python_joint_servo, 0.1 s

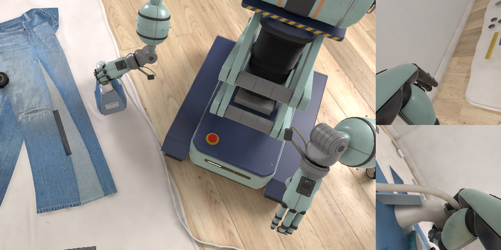R joints -31 40 -26 70 -75 -62 128, 190 -584 171, 22 -64 -74, 79 -33 52, 0, tips 22 43 120, 20 56 122, 5 46 122, -12 52 122. L joints 31 33 -42 120 19 -91 49, 511 151 474, 0 0 -100, -100 0 0, 96, tips 15 12 123, 21 -106 124, 4 -106 125, -13 -107 122. Torso joints 15. Camera 886 -38 1347, -49 -12 -87, -38 92 9
right.servo_j([-0.534, 0.707, -0.453, 1.218, -1.308, -1.078, 2.226])
right.gripper.move(0.000)
right.move_thumb(0.022, 0.043, 0.120)
right.move_index(0.020, 0.056, 0.122)
right.move_middle(0.005, 0.046, 0.122)
right.move_ring(-0.012, 0.052, 0.122)
left.servo_j([0.549, 0.579, -0.737, 2.086, 0.337, -1.594, 0.864])
left.gripper.move(0.096)
left.move_thumb(0.015, 0.012, 0.123)
left.move_index(0.021, -0.106, 0.124)
left.move_middle(0.004, -0.106, 0.125)
left.move_ring(-0.013, -0.107, 0.122)
torso.move(0.015)

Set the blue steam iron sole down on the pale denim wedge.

right.servo_j([-0.552, 0.721, -0.445, 1.251, -1.283, -1.065, 2.208])
right.move_thumb(0.019, 0.064, 0.110)
right.move_index(0.020, 0.046, 0.118)
right.move_middle(0.005, 0.041, 0.120)
right.move_ring(-0.013, 0.052, 0.122)
left.servo_j([0.548, 0.580, -0.736, 2.087, 0.337, -1.592, 0.864])
